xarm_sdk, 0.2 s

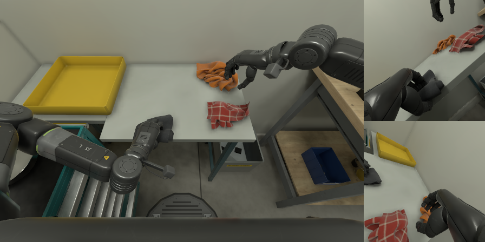R 486 -182 162, 13 11 -99, 73 66 17, 39, tips 15 20 124, 21 74 125, 4 73 125, -12 74 122, -27 76 109. L 351 88 18, 46 -8 -88, -87 16 -47, 37, tips 15 -22 124, 21 -74 125, 4 -73 125, -12 -70 122, -28 -90 109. Base. Head 0 55. Camera 72 -1 528, 56 0 -83, 0 -100 0
right.set_servo_cartesian([485.7, -182.2, 162.3, 170.1, 0.1, 131.8])
right.set_gripper_position(341)
right.move_thumb(15.1, 20.0, 124.4)
right.move_index(21.2, 73.7, 125.4)
right.move_middle(4.1, 73.4, 125.0)
right.move_ring(-12.5, 73.7, 121.6)
right.move_little(-27.1, 75.7, 109.1)
left.set_servo_cartesian([351.3, 88.4, 17.9, -152.2, 0.0, -100.4])
left.set_gripper_position(324)
left.move_thumb(15.3, -21.5, 124.3)
left.move_index(21.2, -73.6, 125.1)
left.move_middle(4.2, -72.7, 125.3)
left.move_ring(-12.4, -69.6, 121.9)
left.move_little(-27.8, -90.2, 108.9)
base.move(0.0, 0.0, 0.0)
head.move(0.1, 55.0)

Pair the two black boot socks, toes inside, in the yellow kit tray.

right.set_servo_cartesian([485.8, -182.3, 162.3, 170.1, 0.1, 131.8])
right.set_gripper_position(342)
right.move_thumb(15.2, 19.4, 124.4)
right.move_index(20.9, 73.1, 125.8)
right.move_middle(3.9, 73.1, 124.9)
right.move_ring(-12.6, 73.3, 121.4)
right.move_little(-27.1, 75.8, 109.1)
left.set_servo_cartesian([348.0, 89.7, 20.1, -152.2, 0.0, -100.4])
left.set_gripper_position(265)
left.move_thumb(15.3, -23.7, 124.3)
left.move_index(21.2, -69.6, 125.1)
left.move_middle(4.2, -67.7, 125.3)
left.move_ring(-12.4, -63.6, 121.9)
left.move_little(-27.7, -90.4, 109.0)
